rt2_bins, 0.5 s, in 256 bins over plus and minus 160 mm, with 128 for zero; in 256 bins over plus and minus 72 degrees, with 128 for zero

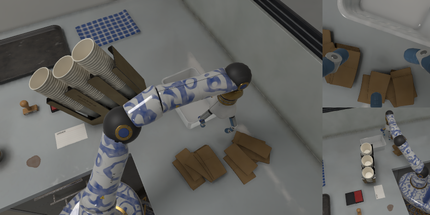R 517 -252 130, -2 2 -100, 58 -81 -3, 83, tips 0 -50 147, 43 25 147, -43 25 147. Base. Camera 114 -208 831, 48 20 -86, 35 -94 -3

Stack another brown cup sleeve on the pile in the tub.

0 114 87 126 126 128 44 104 128 128 128 128 128 128 128 128 128 128 128 128
